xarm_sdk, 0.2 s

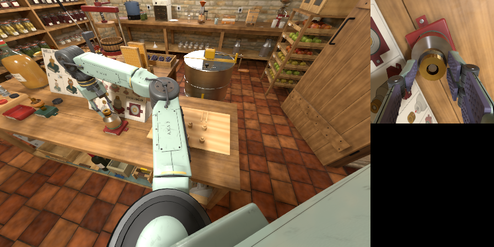R 812 164 139, 0 0 -100, -50 87 0, 43. Base. Head -22 48. Camera 229 -30 557, 62 -25 -74, -38 -93 0
arm.set_servo_cartesian([812.1, 163.8, 139.1, -180.0, 0.2, -150.0])
arm.set_gripper_position(307)
base.move(0.0, 0.0, 0.0)
head.move(-22.3, 48.0)

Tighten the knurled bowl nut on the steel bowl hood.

arm.set_servo_cartesian([811.8, 163.7, 138.8, -179.9, 0.2, -150.1])
arm.set_gripper_position(179)
head.move(-22.2, 48.0)
